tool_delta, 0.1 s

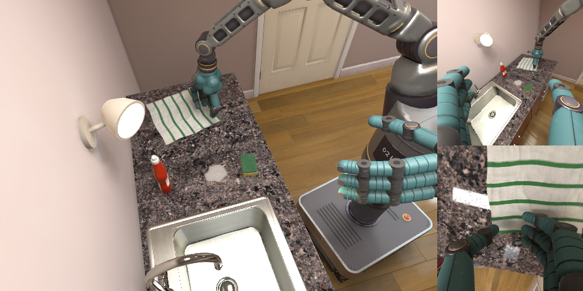R -106 1035 994, -6 100 -5, -48 1 88, 59, tips 0 -45 232, 37 43 234, 0 43 234, -37 43 234. L 309 558 387, -80 34 49, 56 18 81, 202, tips 0 120 232, 37 -117 234, 0 -117 234, -37 -117 234. Camera 1098, -4 81 59, 100 5 0

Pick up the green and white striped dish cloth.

R502501522498491500501t500499501i500500500m500500500r500500500 L500499501500500500500
